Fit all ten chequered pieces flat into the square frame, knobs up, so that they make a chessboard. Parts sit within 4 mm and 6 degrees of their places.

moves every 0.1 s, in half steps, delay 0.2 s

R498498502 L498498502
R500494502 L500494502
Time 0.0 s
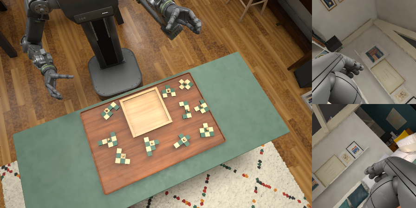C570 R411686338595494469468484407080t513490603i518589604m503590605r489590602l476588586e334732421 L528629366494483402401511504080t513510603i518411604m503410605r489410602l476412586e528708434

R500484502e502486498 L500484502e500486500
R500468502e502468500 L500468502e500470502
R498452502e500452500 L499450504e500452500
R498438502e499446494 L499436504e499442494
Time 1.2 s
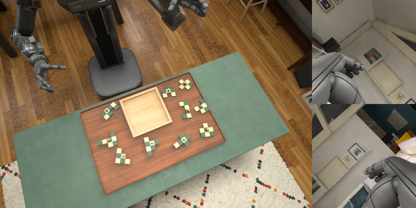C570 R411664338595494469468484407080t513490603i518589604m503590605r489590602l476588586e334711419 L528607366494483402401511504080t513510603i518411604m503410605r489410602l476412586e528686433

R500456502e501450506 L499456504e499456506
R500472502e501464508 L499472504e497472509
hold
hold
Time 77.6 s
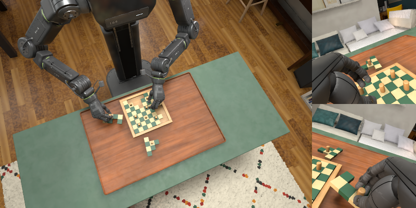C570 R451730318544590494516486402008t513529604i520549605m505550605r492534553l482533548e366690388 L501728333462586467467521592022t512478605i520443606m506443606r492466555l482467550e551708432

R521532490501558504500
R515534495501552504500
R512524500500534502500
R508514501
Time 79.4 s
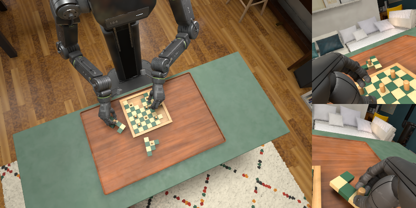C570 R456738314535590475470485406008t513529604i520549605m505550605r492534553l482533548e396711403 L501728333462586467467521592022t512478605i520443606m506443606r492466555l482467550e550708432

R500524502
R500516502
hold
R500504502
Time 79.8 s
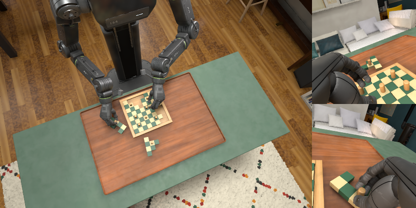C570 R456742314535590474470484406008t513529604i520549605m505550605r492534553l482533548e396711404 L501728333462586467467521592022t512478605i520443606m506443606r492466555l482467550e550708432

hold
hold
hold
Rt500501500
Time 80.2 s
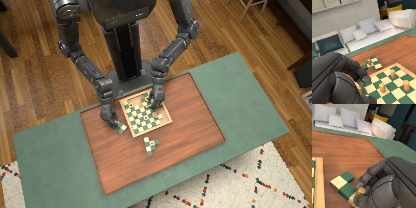C570 R456744314535590474470484406008t513529604i520549605m505550605r492534553l482533548e397711405 L501728333462586467467521592022t512478605i520443606m506443606r492466555l482467550e550708432

R498496502m500499500
Rt500499500i500501500m500501500
R498492502t500499500i500502500m500502500
R500474502500498500500t500498500i500503500m500502500
R500452500500496500500t500497500i500503500m500503500e483494483
R498434498500484498500t500495500i500505500m500504500r500500501l500500501e460484468
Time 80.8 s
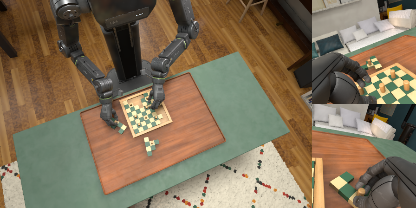C570 R456743315535590474470484406010t512528604i520551605m505552605r492534553l482533548e396711404 L501728333462586467467521592022t512478605i520443606m506443606r492466555l482467550e550708432

R496422499498472498500t500495500m500504500e435472455
R491416497498462498500r500500502l500500501
R487414496500458498500l500500501 L496498501
R481416493500456498500 L479498494
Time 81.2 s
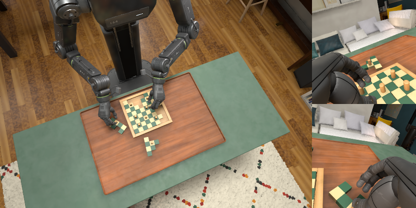C570 R456732314538590477480484403020t512523604i520556605m505556605r492534554l482533549e388707398 L501728333462586467467521592022t512478605i520443606m506443606r492466555l482467550e550708432

R472420489499456496500 L456500483
R456434483499456496500i500501500 L430500472498498500500
R441448478499456496500 L408500463498496500500e420516451
R430468474500456498500 L393498460e409512443
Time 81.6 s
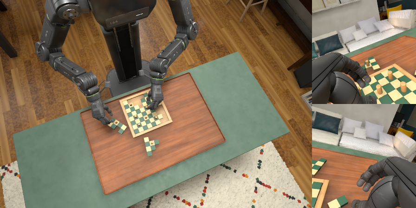C570 R452718313544589487505483402021t512522604i520556605m505557605r492534555l482533550e371695387 L496728331462586467467521592022t512478605i520443606m506443606r492466555l482467550e545710429

R426482472499456496500 L389498457498496500500e404506442
R430492472501460496500 L393498460
R437494475501464496500 L404498464498498500500
R443494474502470498500e481328424 L413502467498498500500e438486448
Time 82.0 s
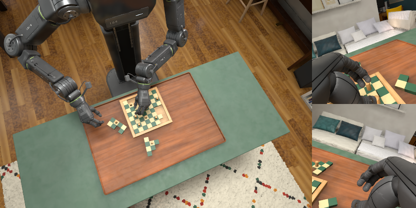C570 R442714309546589498528483405022t512522604i520557605m505557605r492534555l482533550e358676381 L481729325463586466465521591022t512478605i520443606m506443606r492466555l482467550e533711422

R449494475500476498500e497388448 L422514471498498500500e459480440
R453494474498482500500e500466486 L428522474e472474436
R467494484498486498500e497512509 L444532479498498500500e482474444
Re498520513 L459542487500498500500e488478455
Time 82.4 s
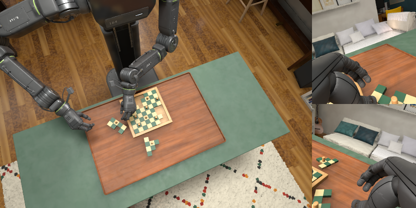C570 R432713305547588508546484413022t512522604i520557605m505557605r492534555l482533550e353648369 L465730318463586464464522591022t512478605i520443606m506443606r492466555l482467550e522710413

R494496503 L479542494500498500500e495484470
R501498506500498500500
L500510500
hold
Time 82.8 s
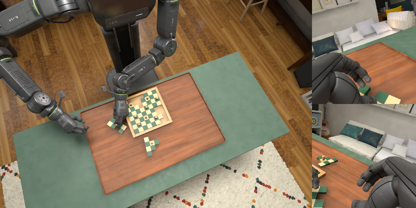C570 R427713302547587510551482416022t512522604i520557605m505557605r492534555l482533550e352650370 L457736315464586464463522590022t512478605i520443606m506443606r492466555l482467550e519706405

hold
hold
hold
hold
R501496504
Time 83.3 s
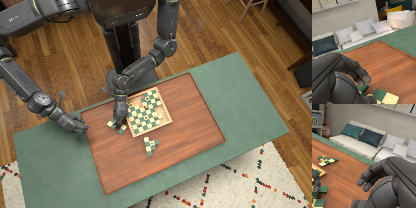C570 R427713303547587511551483416022t512522604i520557605m505557605r492534555l482533550e352650370 L456738314464586464463522590022t512478605i520443606m506443606r492466555l482467550e519706404

L502498502
R501496506
hold
hold
hold
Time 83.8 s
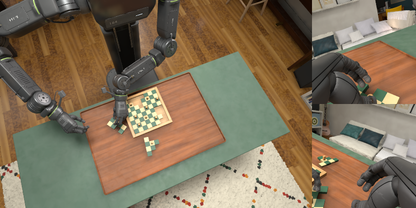C570 R427713303547587511551483416022t512522604i520557605m505557605r492534555l482533550e352650371 L457738314464586464463522590022t512478605i520443606m506443606r492466555l482467550e519706404

L503512504t500495500i500503500m500504500e507496493
L503524506t500493500i500506500m500506500e512494488
L503530506t500493500i500506500m500506500e512492486
L503528504t500494500i500506500m500506500e508492486
L503520504t500494500i500506500m500506500e506492487
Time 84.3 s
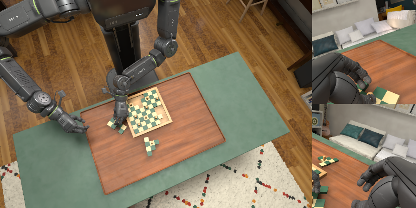C570 R427713303547587511551483416022t512522604i520557605m505557605r492534555l482533550e352650371 L457740314464586464463522590015t512474605i520446606m506446606r492466555l482467550e520705403

L500510502t500497500i500503500m500506500e506490487
L500504502t501496499i499503499m500502499e506490487
Li499501499r500500499l500500499e507490484
Lt500497498
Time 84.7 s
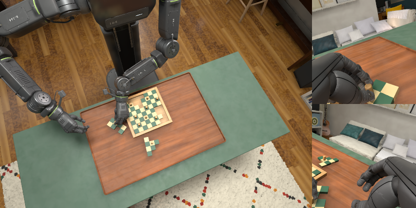C570 R428713303547587511551483416022t512522604i520557605m505557605r492534555l482533550e352650371 L457743315464586463463523590005t512470606i520452606m506452607r492466555l482467550e522704401

Lr500500498e507490484
hold
L502494502e509488484
L501476504e511488484
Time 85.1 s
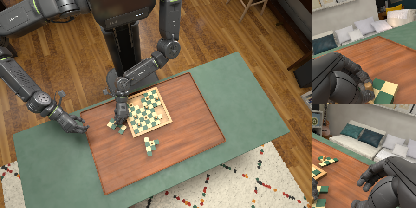C570 R427713303547587511551483416022t512522604i520557605m505557605r492534555l482533550e352650371 L457744315464586464463522590005t513469605i520451606m506452606r492466554l482467549e523703399

L505454503e520486484
L519430507500508500500e544482484
L541422511502518498500
L574436517502526498500
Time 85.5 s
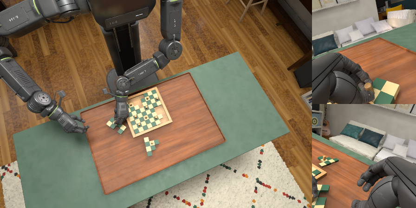C570 R428713303547587511551483416022t512522604i520557605m505557605r492534555l482533550e352650371 L457741315464586463462522590006t512470604i520451606m506452606r492466553l482467549e526701397

L600460525504530497500
L617480528504532497500e636460525
L623490531503532495500e635450529
L625496531501532496500e630438534
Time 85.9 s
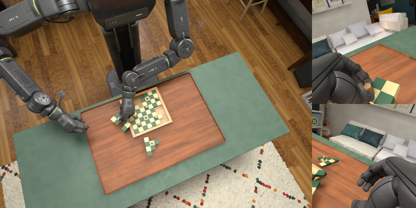C570 R428713303547587511551483416022t512522604i520557605m505557605r492534555l482533550e352650371 L469730318460587470476521595006t512470604i520450606m506452606r492466553l482467549e547695398

L627498530501532496500
L627498530503532495500
L627498530504532497500
L623498529503532495500
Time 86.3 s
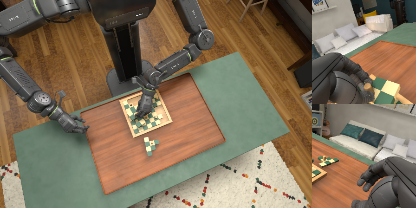C570 R428713303547587511551483416022t512522604i520557605m505557605r492534555l482533550e352650371 L490729323458588479495521598006t512470604i520450606m506452606r492466553l482467549e568684404

L617502528502530498500
L598506523502524498500
L576512517502518498500
L547510512
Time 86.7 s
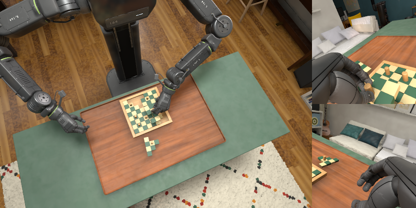C570 R428713303547587511551483416022t512522604i520557605m505557605r492534555l482533550e352650371 L510730328457590488514519597006t512470604i520450606m506452606r492466553l482467549e581670409

hold
L509500505500502500500
hold
L500498502
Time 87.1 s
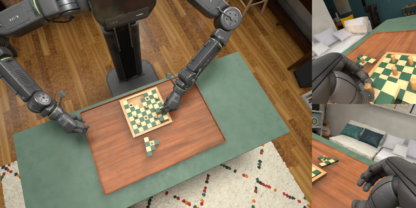C570 R428713303547587511551483416022t512522604i520557605m505557605r492534555l482533550e352650371 L518731330457590491519518596006t512470604i520450606m506452606r492466553l482467549e584664409

hold
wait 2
L498500502
hold
hold
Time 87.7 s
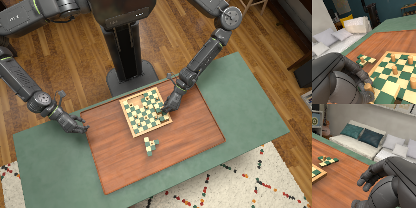C570 R428713303547587511551483416022t512522604i520557605m505557605r492534555l482533550e352650371 L518731330457590492520518596006t512470604i520450606m506452606r492466553l482467549e584664409

hold
L503504504499498494500
L503510504500496490500
L503518504500496490500
L501524504
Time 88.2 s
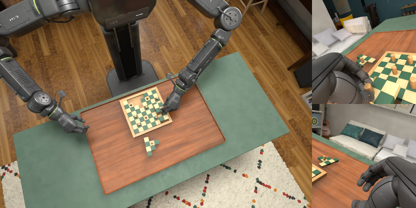C570 R428713303547587511551483416022t512522604i520557605m505557605r492534555l482533550e352650371 L518732330458590491520518596006t512470604i520450606m506452606r492466553l482467549e583665409

L502528502
L500528502
L500520502
hold
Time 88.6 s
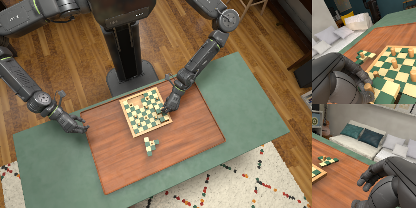C570 R428713303547587511551483416022t512522604i520557605m505557605r492534555l482533550e352650371 L518736330462592491519517597006t512470604i520450606m506452606r492466553l482467549e582668410

hold
hold
hold
Le501496496
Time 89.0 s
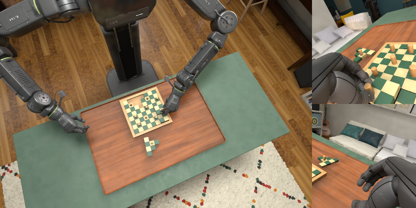C570 R428713303547587511551483416022t512522604i520557605m505557605r492534555l482533550e352650371 L518738330462592491519517597006t512470604i520450606m506452606r492466553l482467549e581670410

L502498502
L502500502
L502506502
L500510502
L500512502
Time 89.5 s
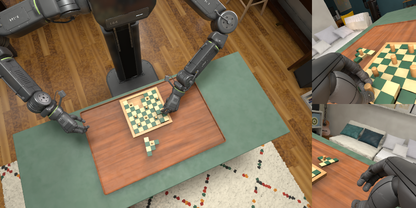C570 R428713303547587511551483416022t512522604i520557605m505557605r492534555l482533550e352650371 L518738330462592491519517597006t512470604i520450606m506452606r492466553l482467549e582670409

L500510502
L500508502
L500506502
L500504502
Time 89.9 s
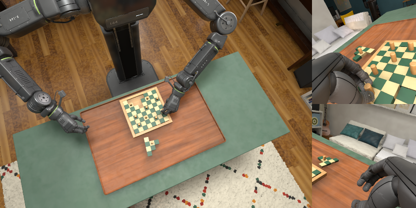C570 R428713303547587511551483416022t512522604i520557605m505557605r492534555l482533550e352650371 L518741330462592491519517597006t512470604i520450606m506452606r492466553l482467549e581671409

hold
hold
hold
Lt501498500i500502500m500500499
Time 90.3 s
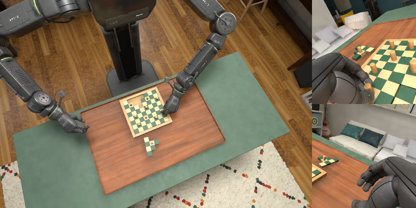C570 R428713303547587511551483416022t512522604i520557605m505557605r492534555l482533550e352650371 L518741330462592491519517597006t512470604i520450606m506452606r492466553l482467549e581671409

Lt501500500i500501500m500501500
L500496502t500501500i500499500m500499500
L500492502t500502500i500498500m500498501
L503474504t500502500i500497500m500497500
L500458498500496500500t500503500i500497500m500496500
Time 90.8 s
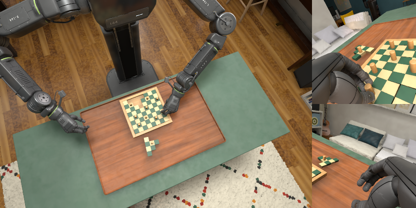C570 R428713303547587511551483416022t512522604i520557605m505557605r492534555l482533550e352650371 L518741330462592491519517597009t512472605i520449606m506452606r492466553l482467549e581671409

L491460469499488504500t500506500i500494500m500492500r500500501
L476474435497478507500i500496499m500494500r500500502l500500501
L468488408495470509500e446546457
L461494393494464511500e430556449
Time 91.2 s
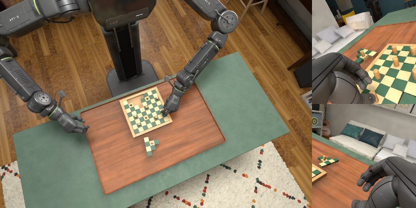C570 R428713303547587511551483416022t512522604i520557605m505557605r492534555l482533550e352650371 L518736328462592490516517597016t512475605i520445606m506447606r492466553l482467549e581670409

L460498389494462511500e418558448
L458500390494462511500
L461502393492462510500
L464504399492464510500
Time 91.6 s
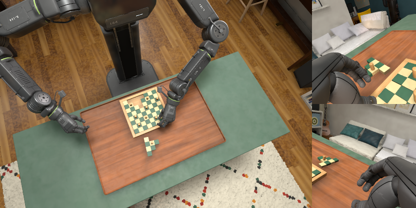C570 R428713303547588511551483416022t512522604i520557605m505557605r492534555l482533550e352650371 L512735311459589481497520598022t512478605i520443605m506443606r492466555l482467550e571678401

L469512418493470507500
L477518439495476505500
L486516466
hold
